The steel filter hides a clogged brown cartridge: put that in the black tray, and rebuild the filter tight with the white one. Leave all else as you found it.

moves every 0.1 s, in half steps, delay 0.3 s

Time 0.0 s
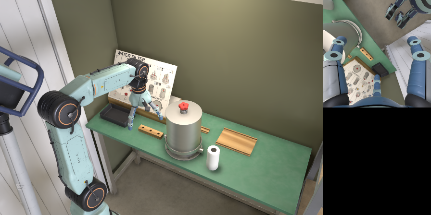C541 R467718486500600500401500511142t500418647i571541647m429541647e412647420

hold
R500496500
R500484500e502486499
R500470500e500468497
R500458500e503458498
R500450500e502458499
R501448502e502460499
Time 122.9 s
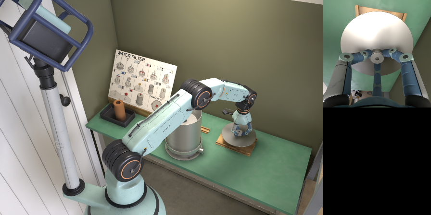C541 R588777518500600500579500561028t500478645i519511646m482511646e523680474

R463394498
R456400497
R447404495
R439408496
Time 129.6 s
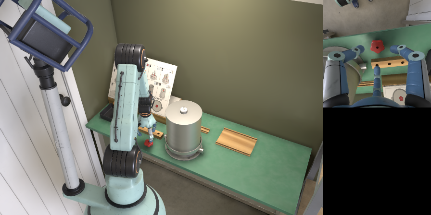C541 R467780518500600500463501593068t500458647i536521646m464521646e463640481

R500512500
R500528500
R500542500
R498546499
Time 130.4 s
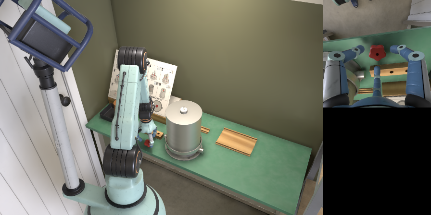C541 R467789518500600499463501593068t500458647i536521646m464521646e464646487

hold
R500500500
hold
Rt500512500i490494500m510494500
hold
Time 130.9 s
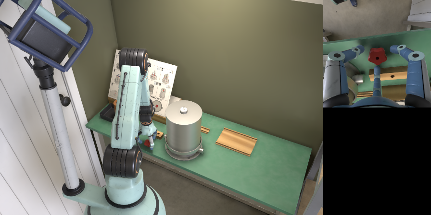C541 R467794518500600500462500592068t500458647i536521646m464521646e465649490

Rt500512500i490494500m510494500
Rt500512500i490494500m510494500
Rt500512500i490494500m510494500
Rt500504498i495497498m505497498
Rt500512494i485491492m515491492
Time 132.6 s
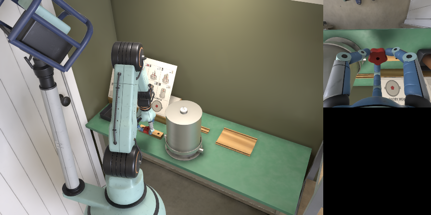C541 R468766518500600501449500586040t500473646i525515646m476514646e462631470

R530398501498446499500
R537400502500444500500
R546404501500446500500
R556410502498448499500
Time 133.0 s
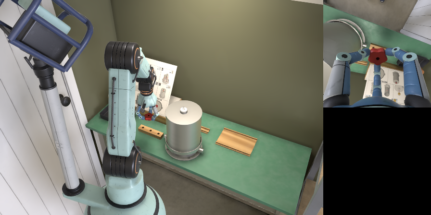C541 R472743518500600500422500562040t500473646i525515646m476514646e461623453

R567418501498450499500
R580434501498454499500
R592454501498460499500i475483485
R598484501498468499500
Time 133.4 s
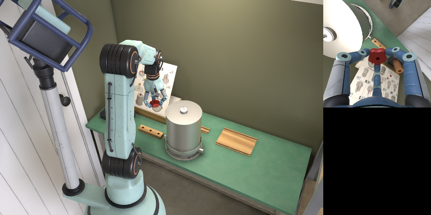C541 R480724517500600501405500531040t500473646i525515646m476514646e460619443

R595516501500476500500
R572536500500484500500
R544542500500492497500
R518532500
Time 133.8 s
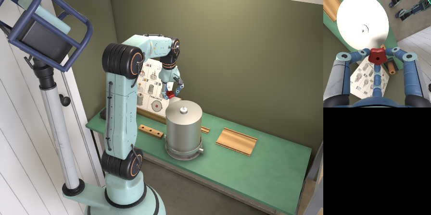C541 R501711517500600500400500496040t500473646i525515646m476514646e464620445

R504516498
hold
hold
hold
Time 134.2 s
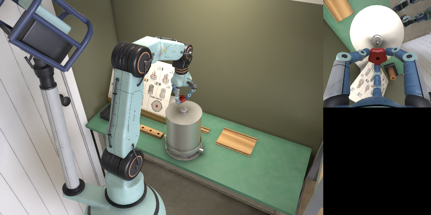C541 R512718517500600500401500488040t500473646i525515646m476514646e469623450

R508502491502500501500
R515506482
R515508482500500503500
R510512488
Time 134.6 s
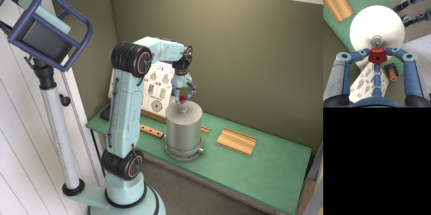C541 R512719517500600500401500488040t500473646i525515646m476514646e469623450

R505514494
R501516498
R500518500
R500518500500504500500
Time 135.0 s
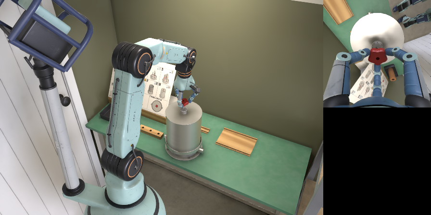C541 R515721513499600500401499488040t500473646i525515646m476514646e470623449

R500512500500526500500
R500506500500554500500
R501500498500574500500
R501500498500586500500
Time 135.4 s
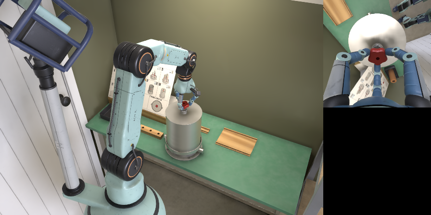C541 R515724513499600500401499489040t500473646i525515646m476514646e471623450

R501500498500592500500
R500500497500594500500
R498500499500594500500
R500500500500594500500
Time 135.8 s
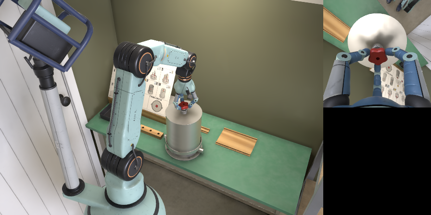C541 R515725513499600501405499531040t500473646i525515646m476515646e470623450

R500500500500594500500
R500500500500594500500
R500500500500594500500
R500500500500594500500
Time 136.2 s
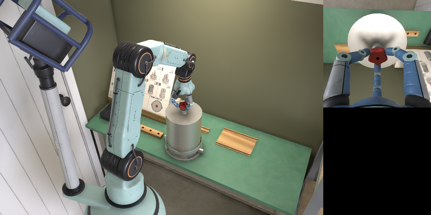C541 R515725513500600501456499590040t500473646i526515646m477515646e470623450

R500500500500592500500
R500500500500590500500
R500500500500584500500
R500500500500568500500m524484486
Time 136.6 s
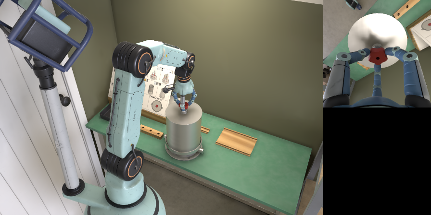C541 R515725513501600501525499597040t500473646i526514646m477515646e470623450

R500500500500538500500
hold
R500500500500502500500
hold
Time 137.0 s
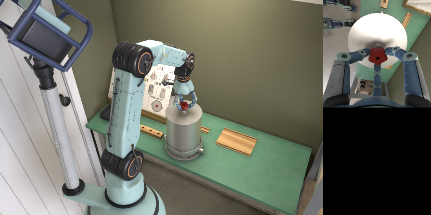C541 R514725513501600500572499570040t500473646i526514646m477515646e470623450

hold
Rt500516494i479488490m518488490
R500498500t500505499i493496498m507496498
Rt500499500i501500500m499500500
R502498501t500497500i503501500m498501500
R505498504t500496500i504502500m496502500
R509498508t500483500i514509500m484509500
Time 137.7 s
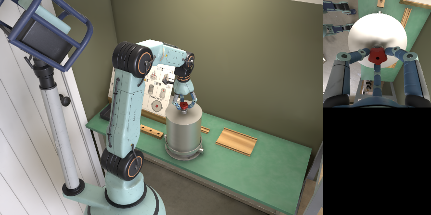C541 R514725513501600500579499561042t500472647i526515646m476515646e470623450

R515500513t500476499i515510500m482510500
R518502515
R517502517500500503500t500493500
R514502517t500502500i502501500
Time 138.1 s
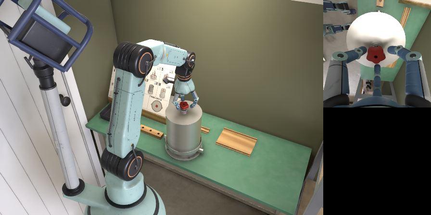C541 R516725514501600500579499561064t500459647i535520646m466520647e470623451

R504502529m499500500
R496500543t500504500
R502500548t500506500
R515502544t500507500
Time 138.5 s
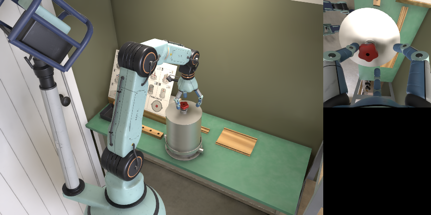C541 R519725518499600500579501561088t500445646i543525646m457525646e473625454

R530502530t500508500
R541500513
R545500493t500506500
R544502475
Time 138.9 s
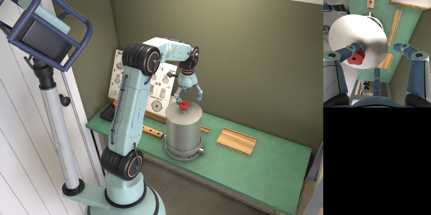C541 R519725526500600500579500561087t500446646i544525646m456525646e476629460

R536502460t500499500
R522500451t500495501
R501500452t500493501
R483500458t500492501
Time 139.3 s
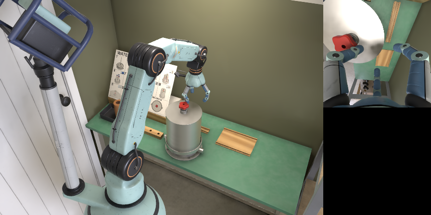C541 R529725525500600500579500561080t500457646i544525646m456525646e480631462

R469502472t500491500
R456502487t500490500
R451500506t500491500
R451500527
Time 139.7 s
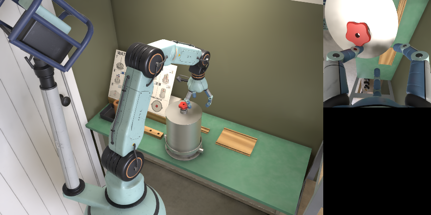C541 R530725516500600500579500561081t500456647i544525646m456525646e478628456

R464502543
R480502549t500503500
R499502546t500506500
R514500540t500507500
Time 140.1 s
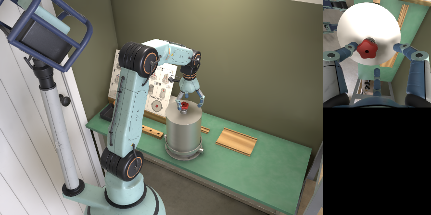C541 R520726518500600500579500562090t500442647i544525646m456525646e474626454

R530500527t500507500
R541500513t500508500
R545502493t500507500
R546502473t500505500
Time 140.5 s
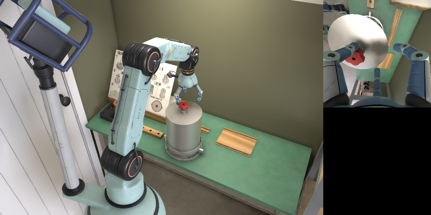C541 R520726527500600500579500561088t500445647i544525646m456525646e476629460

R536500457
R521500450t500496500
R501502452t500494500
R483502458t500493501
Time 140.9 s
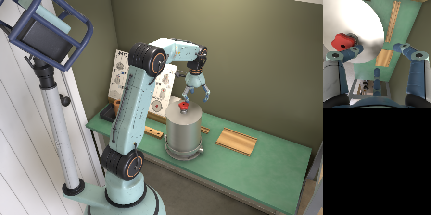C541 R529726525500600500580500561081t500456646i544525646m456525646e480631462

R467500470t500491501
R457500486t500490501
R451502506t500491500
R451502524t500494500
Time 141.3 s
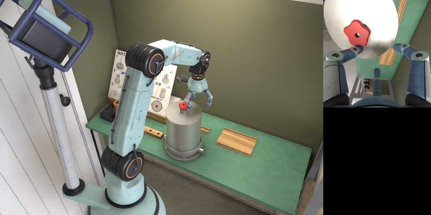C541 R529726516500600500579500561081t500455646i544525646m456525646e478628457

R471500523
R491500508t500504500
R500500500t500505500
Rt500507500
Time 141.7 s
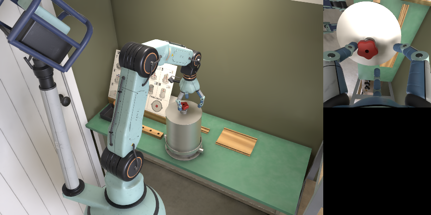C541 R520726517500600500579500562090t500443647i544525646m456525646e474626455

R499500504t500507500
R492500522t500508500
R490500541t500509500
R500500547t500510499
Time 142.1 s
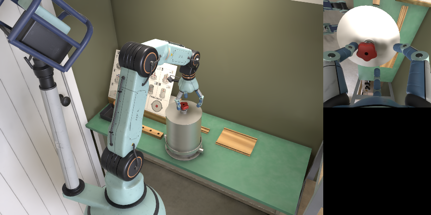C541 R520726517500600500579500561089t500444647i544525646m456525646e474626455

R517500542t500511499
R531502528
R539502512t500507500
R545500493t500504500
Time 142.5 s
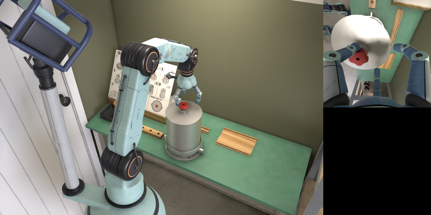C541 R519726525500600500579500561086t500448646i544525646m456525646e475628459

R543500476t500501500
R533502460t500498500
R521502453t500495501
R501502452t500493501
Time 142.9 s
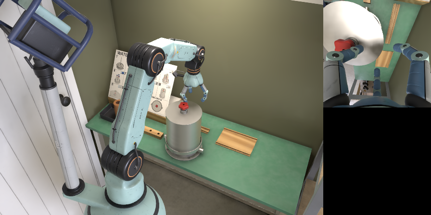C541 R526726527500600500579500561081t500456646i544525646m456525646e479631462

R483502458t500492501
R467500470t500491501
R457500486t500490500
R452500507t500491500
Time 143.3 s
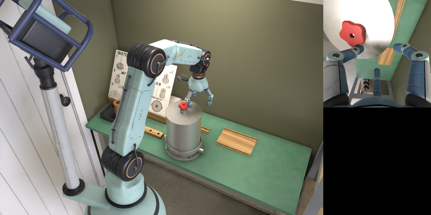C541 R531726518500600501579500561080t500457646i544525646m456525646e479629458

R451502527t500494500
R461502543
R478502549t500504500
R499500546t500506500
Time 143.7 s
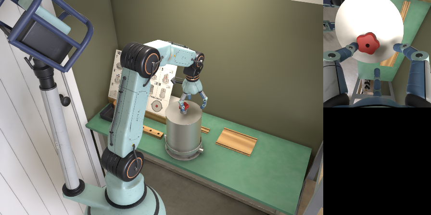C541 R522726515500600500578500562089t500443646i544525646m456525646e475626454

R514500540t500508500
R527502527t500508500
R538502513t500508500
R546500494t500507500
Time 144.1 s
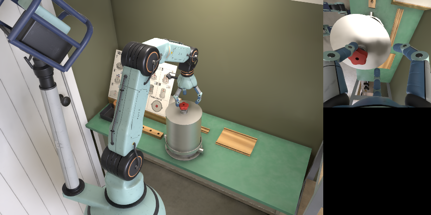C541 R519726525500600500579500561089t500443646i544525646m456525646e475628459

R547502474t500505500
R536502457
R523502454500496500500t500497500
R516500474500484500500t500494500
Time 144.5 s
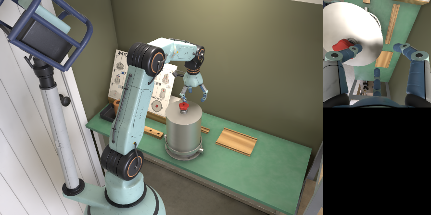C541 R527726527500600500580500561082t500454646i544525646m456525646e479631463

R514502496498470499500t500493500
R497502500498448499500
R474500494500428500500
R452498483501416498500
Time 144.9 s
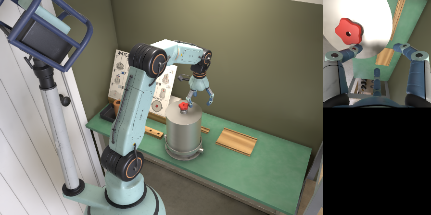C541 R532726521499600500574500567083t500452646i544525646m456525646e481630460

R440500479501412498500
R431500474500414500500
R432500472499420502500
R457500477499440502500
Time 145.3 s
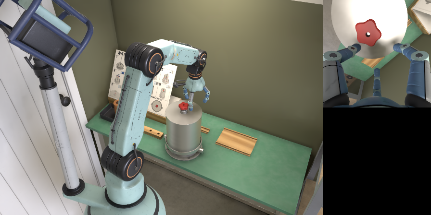C541 R527727519500600500536500593085t500450646i544525646m456525646e478628458

R487500487500462500500
R501502496500480500500
hold
R500500500
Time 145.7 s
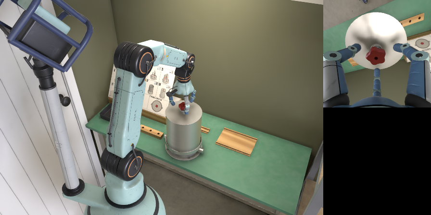C541 R514727514500600500477500597085t500450646i544525646m456525646e471624451

hold
Rt500506500i495497500m505497500
Rt500512500i489494500m511494500
Rt500512500
Rt500512500i490494500m510494500
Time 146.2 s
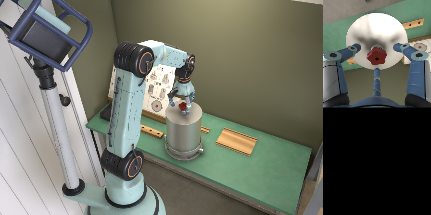C541 R514727513500600500471500596085t500450646i544525646m456525646e470623451

Rt500511500i490494500m510494500
Rt500511500i490494500m510494500
Rt500511500i490494500m510494500
Rt500499500i490494500m510494500
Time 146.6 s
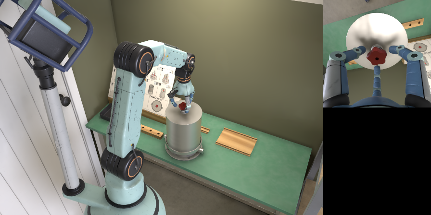C541 R514727513500600500472500596063t500461646i534520646m466520647e470623451

Rt500507497i492495496m508495496
Rt500521491i475486486m525486486
Rt500534482i463479472m538479472
Rt500536480i460477469m540477469
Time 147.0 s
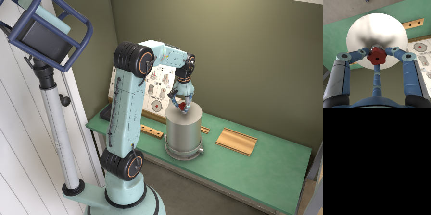C541 R514727513500600500472500596043t500470648i525515648m475515648e470623451

R500500500500504500500
R500498500500526500500
R500498500500554500500
R500498500500576500500m539475469
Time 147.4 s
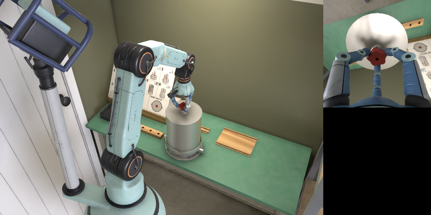C541 R514727513500600500472500596039t500472646i524514646m476514646e471623451

R500498500500588500500
R500498500500592500500
R500498500500594500500
R500498500500594500500
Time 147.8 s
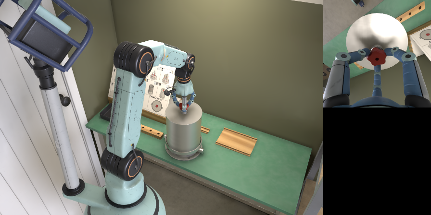C541 R514727513500600500508500600039t500472646i524513646m477515646e470623451

R500498500500594500500
R500498500500596500500
R500498500500592500500
R500498500502594501500
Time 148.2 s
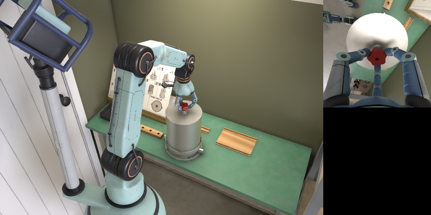C541 R514727513500600500570500572039t500472646i524513646m477515646e470623451

R500498500502594501500i460478470m538474469
R500498500500594500500
R500498503499594502500
R500498500500596500500
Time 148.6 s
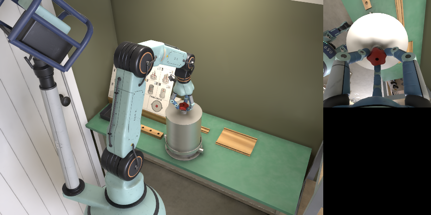C541 R514727513500600500598500518039t500472646i524513646m477515646e471623451

R500498500500594500500
R499498502500592500500
R500498500500594500500
R500498500500596500500
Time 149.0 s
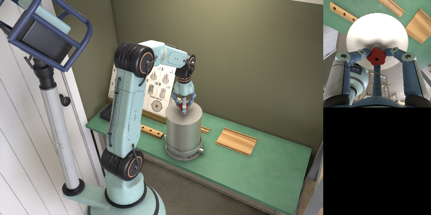C541 R514727513499600500586500449039t500472646i523514646m476514646e471623451

R502498501500592500500
R502498501500582500500
R502498501500568500500
R502498501500540500500t500534481i459480470m536472469
